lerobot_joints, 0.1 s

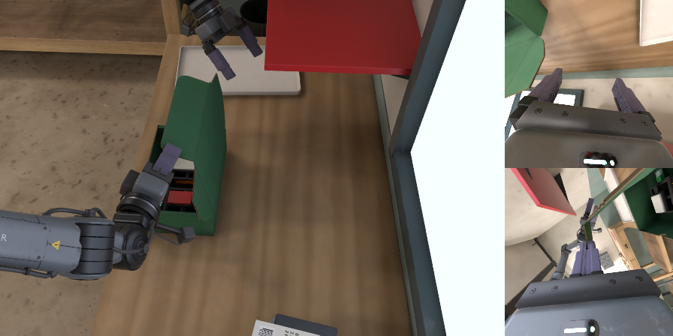R joints 12 52 -62 85 -22 52 -54, 322 -142 243, 11 99 -6, -35 -2 -94, 2. L joints 51 56 -123 107 27 -30 67, 388 216 177, 62 -32 -71, 46 89 1, 94. Torso joints 742. Base. Camera 568 -713 937, -11 63 -77, 99 17 0
{"right_j1.pos": 12.3, "right_j2.pos": 52.5, "right_j3.pos": -62.2, "right_j4.pos": 85.4, "right_j5.pos": -22.0, "right_j6.pos": 51.9, "right_j7.pos": -53.9, "right_grip.pos": 2, "left_j1.pos": 50.6, "left_j2.pos": 56.3, "left_j3.pos": -123.2, "left_j4.pos": 106.7, "left_j5.pos": 27.1, "left_j6.pos": -29.9, "left_j7.pos": 67.2, "left_grip.pos": 100, "t1.pos": 741.6, "forward.pos": 0.0, "left.pos": 0.0, "turn_left.pos": 0.0}

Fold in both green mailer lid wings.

{"right_j1.pos": 14.1, "right_j2.pos": 49.1, "right_j3.pos": -70.1, "right_j4.pos": 77.6, "right_j5.pos": -13.2, "right_j6.pos": 60.8, "right_j7.pos": -78.9, "right_grip.pos": 0, "left_j1.pos": 50.6, "left_j2.pos": 56.3, "left_j3.pos": -123.3, "left_j4.pos": 106.9, "left_j5.pos": 27.2, "left_j6.pos": -30.0, "left_j7.pos": 67.2, "left_grip.pos": 100, "t1.pos": 741.8, "forward.pos": -0.1, "left.pos": 0.1, "turn_left.pos": 0.0}
